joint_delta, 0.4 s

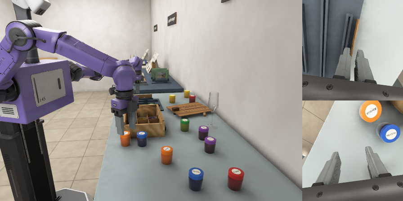R joints 139 -3 14 77 12 -73 61, 581 -140 109, 0 0 -100, 40 92 0, 51. L joints 147 106 47 103 -51 -134 72, 378 556 64, 0 0 -100, -38 93 0, 14. Torso joints 693. Base. Camera 857 -769 434, -26 92 -30, 96 27 -1

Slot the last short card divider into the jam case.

L523468420454436610422500
